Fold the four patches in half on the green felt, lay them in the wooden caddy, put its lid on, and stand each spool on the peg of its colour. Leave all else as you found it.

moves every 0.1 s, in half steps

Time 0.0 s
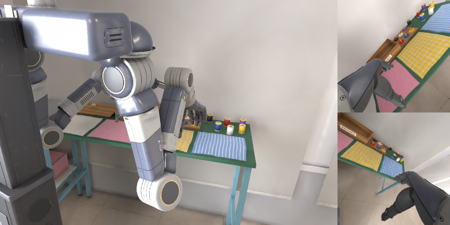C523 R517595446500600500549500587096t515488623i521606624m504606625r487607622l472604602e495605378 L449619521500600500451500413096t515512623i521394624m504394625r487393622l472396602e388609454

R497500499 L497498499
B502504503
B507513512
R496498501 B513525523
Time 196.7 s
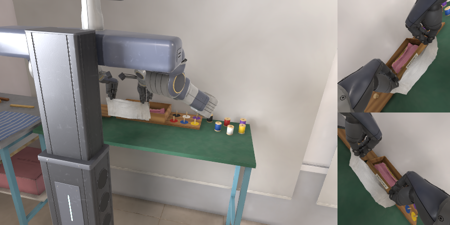C523 R470609549502599512489488599000t513540624i520548625m504549625r487547622l472549609e537588489 L430609559502599512445511418000t514463626i520450625m504453626r487453622l472451609e398621487

B501462499
R494498499500500498500 B500473499
B500485499
hold
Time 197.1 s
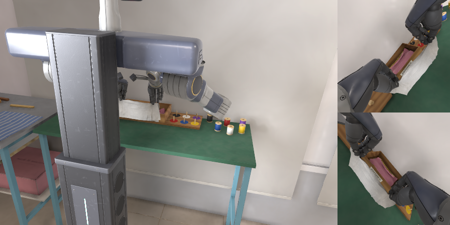C523 R481609547502599512490488599000t513540624i520548625m504549625r487547622l472549609e550588486 L440609557502599512444511418000t514463626i520450625m504453626r487453622l472451609e411621484

hold
hold
R502500498
hold
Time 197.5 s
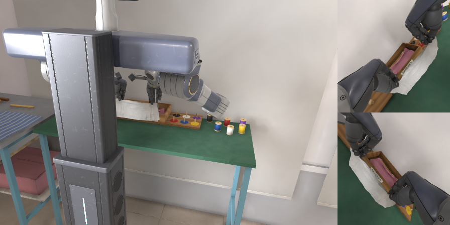C523 R479609547503599512490489599000t513540624i520548625m504549625r487547622l472549609e550588486 L439609557503599512444512418000t514463626i520450625m504453626r487453622l472451609e411621485

hold
hold
hold
R495492511 L495492511
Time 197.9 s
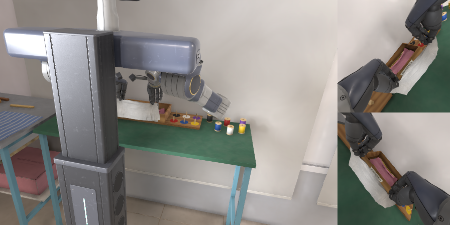C523 R480609547503599512490489599000t513540624i520548625m504549625r487547622l472549609e550588486 L439609557503599512444512418000t514463626i520450625m504453626r487453622l472451609e411621485

R493486525502500500500 L493486523502500500500
R494482535 L492484533
R492480537502498500500 L490482537502498500500
R494480539504498500500 L492480539
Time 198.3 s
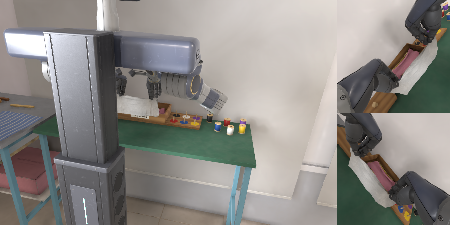C523 R478606555503599513489487599000t513540624i520548625m504549625r487547622l472549609e547585490 L438605565503599513445513417000t514463626i520450625m504453626r487453622l472451609e411618491

R497482543504498498500 L494482539504498498500
R501486544504498500500 L499488542
R505490544504498500500e495482513 L503492544504500500500
R509494547e497482512 L507494545
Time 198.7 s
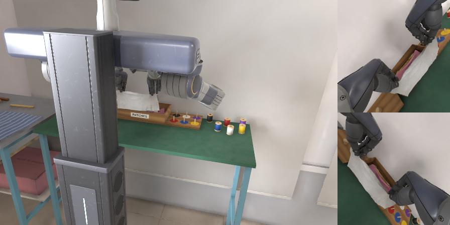C523 R479603566504599515488485598000t513540624i520548625m504549625r487547622l472549609e545581494 L438603575504599515445515418000t514463626i520450625m504453626r487453622l472451609e412615498

R512498549e491486513 L511496547504500500500
R513498545502500500500e493490509 L511498547
R513498541504500500500e493490509 L509498541
R510504531 L507502529502500500500
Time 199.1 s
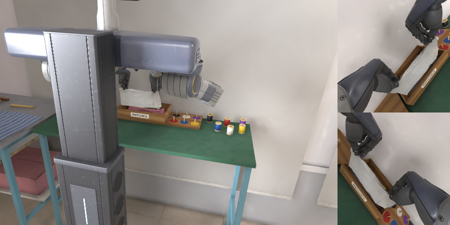C523 R481603576504599516488484598000t513540624i520548625m504549625r487547622l472549609e544579496 L440603586504599516445516418000t514463626i520450625m504453626r487453622l472451609e413611504

R506510519 L506508519
R505518509 L503518510
R502526504 L500524504
R502528500502500500500 L500528500502500500500
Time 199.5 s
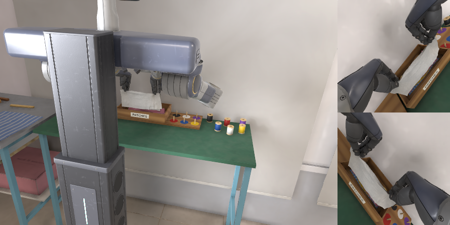C523 R481608579504599517487484598000t513540624i520548625m504549625r487547622l472549609e543580496 L441608588504598517445516418000t514463626i520450625m504453626r487453622l472451609e413612503

R502526498 L500526498
R502526496502500500500 L500524496502500500500
R500524496 L500524496502500500500
R500522496502500498500 L498522496
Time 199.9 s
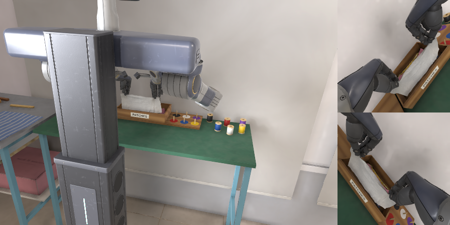C523 R481613578504598518488483598000t513540624i520548625m504549625r487547622l472549609e543584494 L441613588504598518446517418000t514463626i520450625m504453626r487453622l472451609e413614499

R502518498 L498518496502500500500
L500510498
L500502498
hold
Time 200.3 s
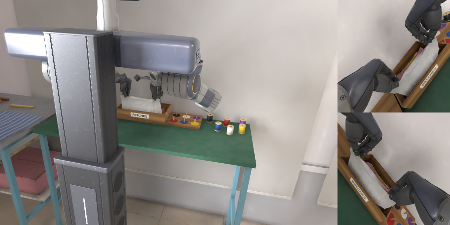C523 R482615578505598518487482598000t513540624i520548625m504549625r487547622l472549609e542585493 L441616588505598519446518418000t514463626i520450625m504453626r487453622l472451609e412615497

hold
hold
hold
R500500496
hold
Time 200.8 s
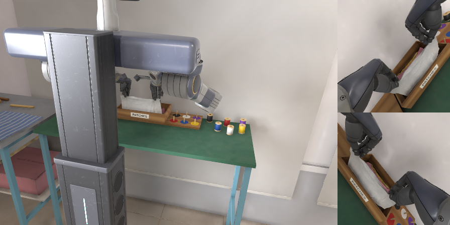C523 R482615578505598518487482598000t513540624i520548625m504549625r487547622l472549609e542585493 L441615588505598519446518418000t514463626i520450625m504453626r487453622l472451609e412615497

hold
hold
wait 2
R502506500 L500508498
R502516500e502502498 L500516500
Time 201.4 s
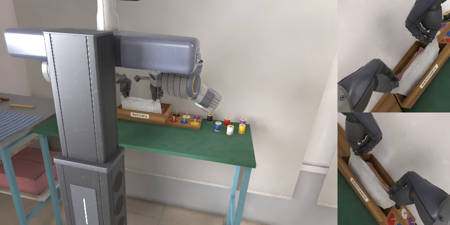C523 R482617578505598518487483598000t513540624i520548625m504549625r487547622l472549609e542585493 L441617588505598519446518418000t514463626i520450625m504453626r487453622l472451609e412616497

R502522502502500500500e500504498 L500522502
R503520506 L501522506502500500500
R504522514504500500500 L504522514504500500500
R507522523506500499500 L505522524506500499500
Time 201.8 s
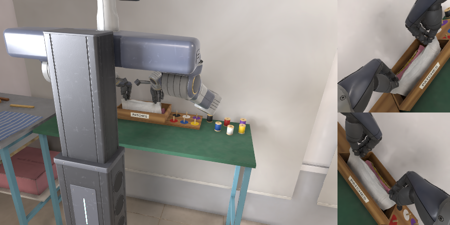C523 R482622581505598520488480597000t513540624i520548625m504549625r487547622l472549609e542587493 L441622591505598520446520418000t514463626i520450625m504453626r487453622l472451609e412616495

R507524529506500499500 L507524529506500499500
R510526533506500497500 L508524533506500499500
R510528535508500497500 L508526535508500497500
R510528537508500499500 L508528537508500497500
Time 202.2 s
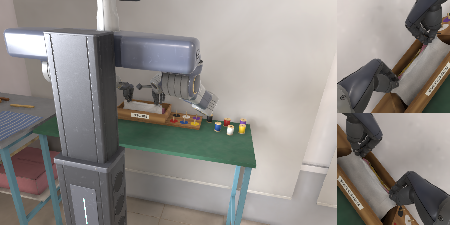C523 R484628589506597525487476596000t513540624i520548625m504549625r487547622l472549609e539588493 L443628599506597525446524419000t514463625i520450625m504453626r487453622l472451609e412616496

R510526535508500499500 L508526535508500499500
R510526531508500499500 L508524531508500499500
R509526529508500499500e485498510 L507524527508500499500
R507524525506500499500 L507522525508500499500
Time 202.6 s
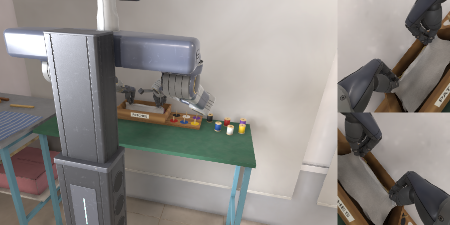C523 R486634597507595529487472595000t513540624i520548625m504549625r487547622l472549609e536588495 L445634606507595529446528421000t514463625i520450625m504453626r487453622l472451609e413615498

R507520523506500497500 L507520523506500497500
R506520519506500497500 L504518522506500497500
R504518516506500499500 L502516516506500499500
R505512511 L501512512
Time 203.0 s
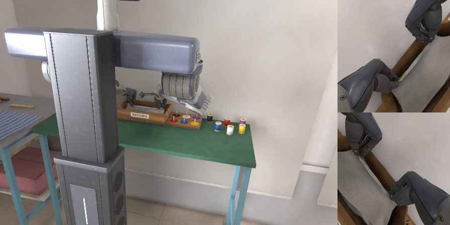C523 R487638601508594532487469594000t513540624i520548625m504549625r487547622l472549609e533589496 L446638611508594533446531422000t514463625i520450625m504453626r487453622l472451609e413614500

R502506504502500500500 L503506506502500500500
R502500500
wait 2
Rt504519492 Lt503477491
Rt503512495i500496498m500500499r500505500l499504500 Lt502484494i500506498m500500499r500495500l499496500
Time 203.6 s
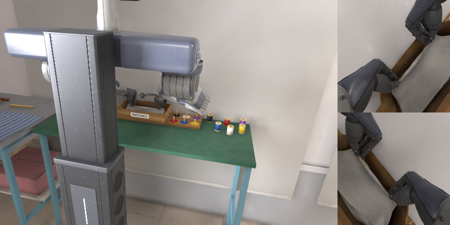C523 R487639602508594533487468594000t513540624i520548625m504549625r487547622l472549609e532589496 L446639611508594533447532422000t514463625i520450625m504453625r487453622l472451609e413614500

Rt502499499i501510502m500509500r500510500l499511501 Lt502498498i501493501m500490500r500490500l499490501
Rt502490500i500516501m500510499r499520502l500516500 Lt501508499i501486501m500483500r499480502l499483501
Rt501487501i500515500m500515501r500514500l501513500 Lt500511500i500485500m500484500r500486500l500488500
Rm500510501l501507499 Lt500510500l501495499
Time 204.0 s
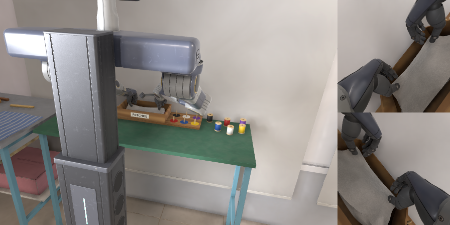C523 R487639602508594533487468594014t515532624i521562626m504560625r487564623l472564610e532589496 L446639611508594533447532422014t515468624i521439627m504438625r487436623l471436610e413614500

Rt500496500i500504499l501504500 Lt500504500i500495499r501498499l501496499
hold
hold
hold
R500498496 L500498496
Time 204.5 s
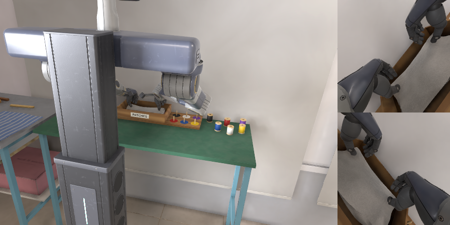C523 R487639602508594533487468594022t515529624i521566625m504566626r487565622l473568610e532589496 L446639611508594533446532422023t515472624i521434626m504434625r488434622l472432609e413614500

hold
R500498496 L500496496
R499496494 L499494494
R499492494 L499492494
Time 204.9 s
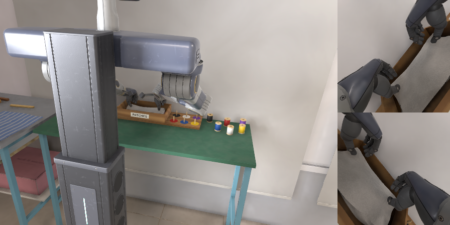C523 R487638601508594533487468594022t515529624i521566625m504566626r487565622l473568610e532589496 L446638611508594533446532422023t515472624i521434626m504434625r488434622l472432609e413614500

R499488492 L499490492
R499484492 L499486492498500500500
R499480490498500500500 L499480490
R499474490496500500500 L497474490496500500500
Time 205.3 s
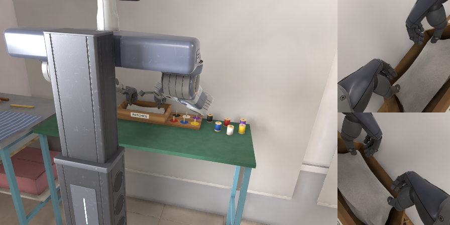C523 R487635600508594532487469594022t515529624i521566625m504566626r487565622l473568610e534589495 L446635609508594532446531421023t515472624i521434626m504434625r488434622l472432609e413614500

R496472486494500503500 L496472486494500503500
R496470484492500503500 L496468486492500503500
R496466482492500501500 L498466482492500501500
R498468482492500501500e511480507 L498466482492500501500
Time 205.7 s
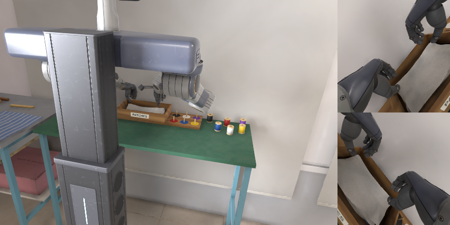C523 R486628596507596527487474596022t515529624i521566625m504566626r487565622l473568610e536586496 L445628606507596527446526420023t515472624i521434626m504434625r488434622l472432609e413613501

R498480486 L499480488
L499492494
hold
hold
R507492489498502502500t500495501i500504501m500505500r500505500l500505500 L486494498498496500500t500504500i500496500m500496500r500496500l500496500
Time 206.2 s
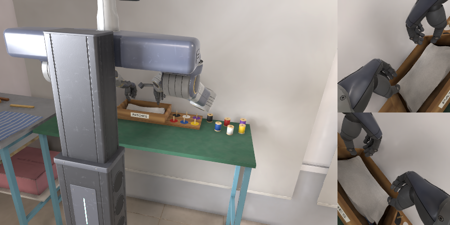C523 R486627596506596526487475596022t515529624i521566625m504566626r487565622l473568610e537585496 L445627605506597525446525420023t515472624i521434626m504434625r488434622l472432609e413613502

R518486478498504502500t500486501i500513501m500513500r500510500l500513500 L472486497496492500500t500512500i500488500m500488500r500487500l500488500
R527484471498506502500t500484500i500516500m500514500r500516500l500514500 L459482497494490499500t500512500i500488500m500488500r500490500
R530482466496506502500m500511500r500511500l500510499 L453482495492490499500r500492499l500492500
R536480464496508502500r500507500l500506499 L447484498492488499500
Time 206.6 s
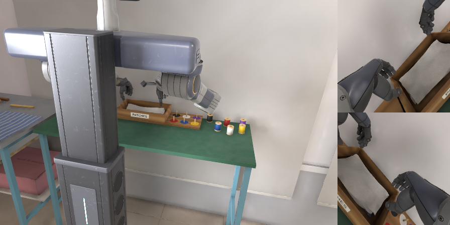C523 R491623590505597523492477597052t515513625i521581625m504580626r487580622l473582610e542586493 L437624604505598521452521415046t515483624i521422626m504422625r488423622l472421609e412612503

R542482461496508502500i500501500 L440486501492486499500r500498500
R550486458496510502500e539504469 L432490502492484499500
R557486453496510502500 L424494505490484501500
R569488448496510502500 L415500510490484501500
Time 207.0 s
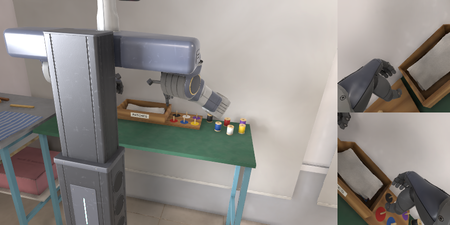C523 R500621582505598521498479598056t515512624i521582625m504582626r487582622l472585609e551588485 L424622605504599516461516409048t515485624i521422626m504421625r488421622l472419609e409610506

R578490445496512504500 L405504513492484501500
R584490444496514504500e543512439 L399508515494484501500
R586490446496514502500e541506439 L401512515492484501500
R577494453496512502500e532506444 L411514514492484501500
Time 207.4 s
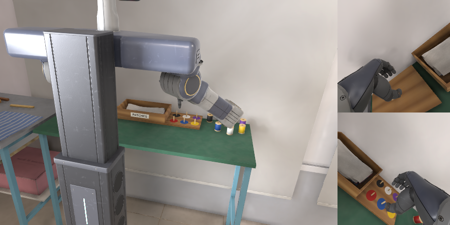C523 R520618569504598518509481598056t515512624i521582625m504582626r487582622l472585609e560591471 L400624609502600509474509404048t515485624i521422626m504421625r488421622l472419609e403607511

R564496461498510502500e521506453 L425516512494484501500
R547498473498510500500e515506468 L445516510496486500500
R534500480498510502500e508504481 L461518508496490500500
R524498485500510502500 L473520507498494500500
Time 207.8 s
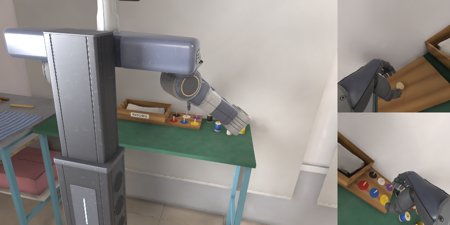C523 R531618563504598517517483597056t515512624i521582625m504582626r487582622l472585609e564593463 L387628611501600505483505402048t515485624i521422626m504421625r488421622l472419609e399604514

R517498490500508500500 L480520504498496500500
R511498493500506500500 L488518503
R508498495 L492516503500498500500
R504500496500502500500
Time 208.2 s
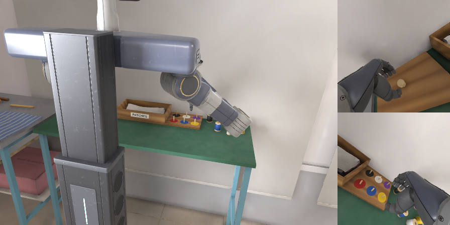C523 R534618561504598517522483596056t515512624i521582625m504582626r487582622l472585609e564594461 L384633613501600503485504401048t515485624i521422626m504421625r488421622l472419609e398603514

L500502498
hold
R500498498
Lt500496500i500504500m500504500r500504500l500503500
L500504500t500495500i500503500m500501500l500504500
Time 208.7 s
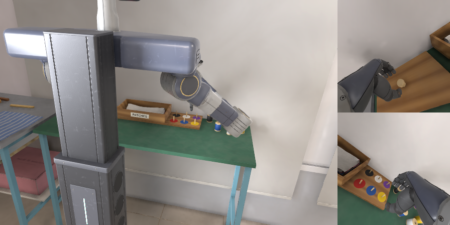C523 R534618561504598517522483596056t515512624i521582625m504582626r487582622l472585609e564594461 L384633613501600504486504401048t515485624i521422626m504421625r488421622l472419609e398603514

L502512502498500502500t500497500i500503500m500503500l500502500
L502518504t500495499i500503499l501501500
L502522504498500500500t501489498i500506499m500504499
L500524502496500500500t500501500i500501500m500501500
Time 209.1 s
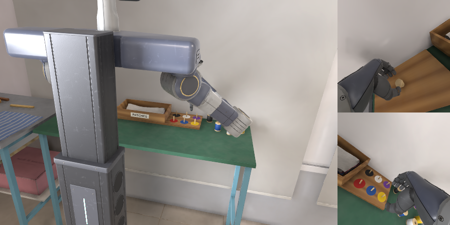C523 R534618561504598517522483596056t515512624i521582625m504582626r487582622l472585609e564594461 L384637614501600502486502401035t515476624i521428625m504425625r488425622l473423609e398603514

L500526502i500498501
L500526500
L500524498
L500520498
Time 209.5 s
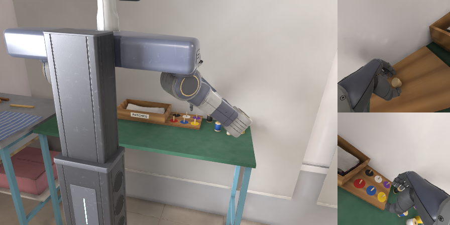C523 R534618561504598517522483596056t515512624i521582625m504582626r487582622l472585609e564594461 L384642614500600501486501401040t515480624i521426626m504426625r488425622l473423609e398603514

L500516498498500500500
L502510498
hold
hold
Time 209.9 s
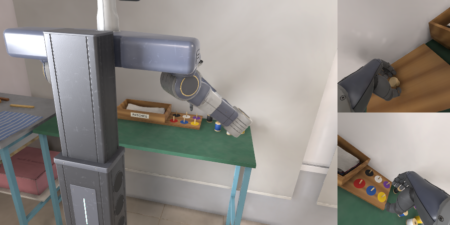C523 R534618561504598517522483596056t515512624i521582625m504582626r487582622l472585609e564594461 L384646614500600500486500401040t515481624i521426626m504426625r488425622l473423609e398602515

hold
Lt500495500i500506500m500505500r500505500l500504500
hold
Li500507499m500505500r500505500l500504500
Lt500496500i500507499m500505500r500505500l500504500
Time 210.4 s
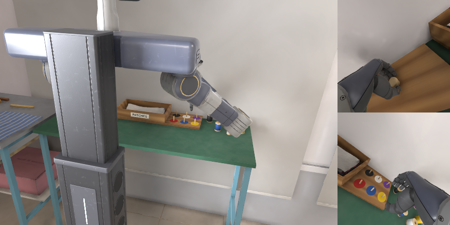C523 R534618561504598517522483596056t515512624i521582625m504582626r487582622l472585609e564594461 L384646614500600500486500401030t515476624i521432626m504431625r488430622l473427609e398602515

Li500506500m500505500r500505500l500504500
Lt500501500m500505500r500505500l500505500
Li500504500m500505500r500505500l500505500
Li500506500m500505500r500505500l500505500
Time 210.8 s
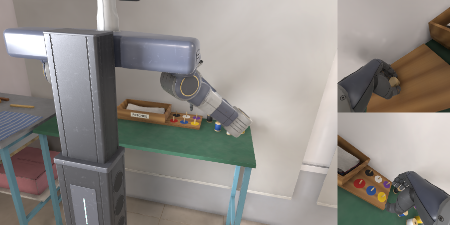C523 R534618561504598517522483596056t515512624i521582625m504582626r487582622l472585609e564594461 L384646614500600500486500401024t515476624i521438625m504437625r488436622l473433610e398602515

Lm500505500r500505500l500505500
Lm500505500r500505500l500506500
Li500500499m500506499r500506500l500506500
Lt500495499i500504499m500501499r500507500l500508500
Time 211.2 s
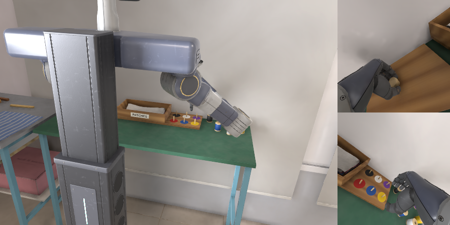C523 R534618561504598517522483596056t515512624i521582625m504582626r487582622l472585609e564594461 L384646614500600500486500401020t515477624i521442626m504442626r488443622l472440610e398602515

Lt501487498i500507498m500502499
Lt501481496i499510497m500503498
L500496498i499510496m501505497
Lt502483495i499513496m501508497r500502500l500503500
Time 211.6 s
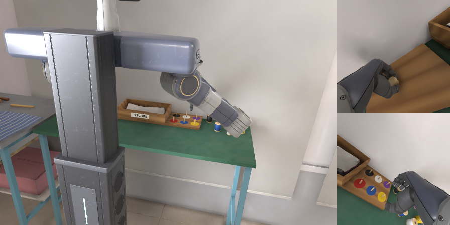C523 R534618561504598517522483596056t515512624i521582625m504582626r487582622l472585609e564594461 L384646614500600499486499401015t515472624i521443625m504442625r488448622l472445610e398602515

hold
Lr500502500
hold
hold
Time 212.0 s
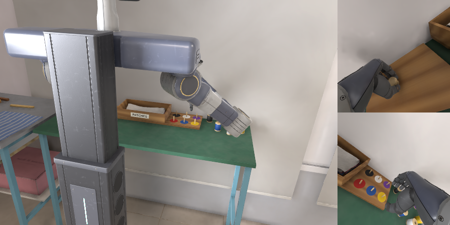C523 R534618561504598517522483596056t515512624i521582625m504582626r487582622l472585609e564594461 L384646614500600500486500401013t516472624i521445626m504443625r488450622l472448610e398602515

hold
L500494498
hold
hold
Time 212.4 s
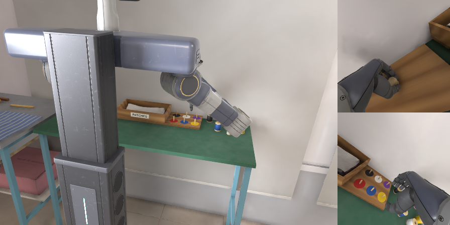C523 R534618561504598517522483596056t515512624i521582625m504582626r487582622l472585609e564594461 L384646614500600500486500401012t516472624i521445625m504444625r488450622l472448610e398602515

hold
L502488496
L502480496t499484496
L500476496
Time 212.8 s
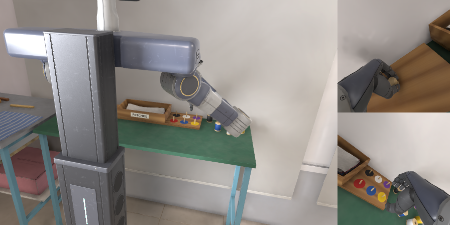C523 R534618561504598517522483596056t515512624i521582625m504582626r487582622l472585609e564594461 L384643614500600500486500401011t516471624i521447625m504443625r488450622l472448610e398602515

L500472496t500483495
L499470494t500482494i499510495m500508496
L499466494t501480493i499511495m500509496
L502462496t501479493m501510495
